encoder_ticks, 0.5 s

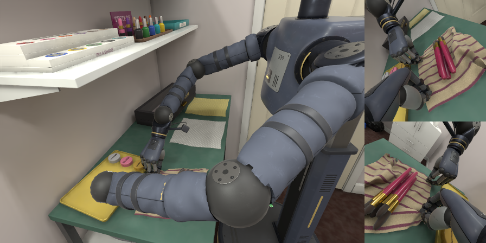R joints 69 16 -99 79 72 -34 1, 526 76 479, 0 2 -100, 38 92 2, 0, tips 15 48 121, 22 57 126, 4 50 124, -13 49 122, -27 50 109. L joints 66 40 -88 63 -60 63 92, 557 213 476, 0 -1 -100, 11 99 -1, 0, tips 14 -42 123, 22 -48 125, 3 -45 123, -13 -47 122, -28 -49 109. Torso joints 729. Base. Camera 367 624 1021, 8 -86 -50, -100 -6 -6
2838,2225,916,2948,2871,1660,2055,0,15,48,121,22,57,126,4,50,124,-13,49,122,-27,50,109,2800,2503,1042,2769,1364,2762,3091,0,14,-42,123,22,-48,125,3,-45,123,-13,-47,122,-28,-49,109,729,0,0,2048

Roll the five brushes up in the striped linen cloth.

2835,2197,920,2922,2871,1656,2055,0,18,65,112,20,40,119,4,46,121,-13,49,122,-27,50,109,2799,2506,1042,2775,1363,2759,3094,33,15,-21,125,22,-72,126,3,-73,127,-13,-70,123,-28,-75,110,729,0,0,2048
